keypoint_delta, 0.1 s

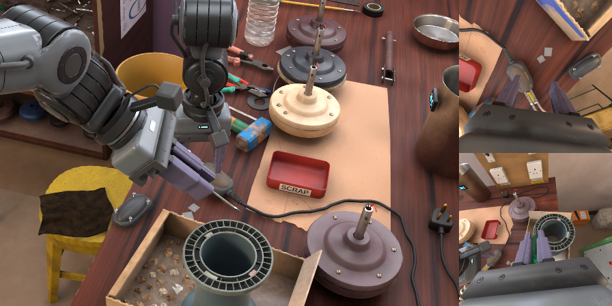R 12 537 541, 75 66 -3, -6 3 -100, 13. L 8 708 761, 0 100 0, -99 0 -15, 60. Camera 782, 6 66 75, 100 -9 0

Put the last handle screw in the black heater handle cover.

R469521535504489511510489536 L520500511508500473490500525
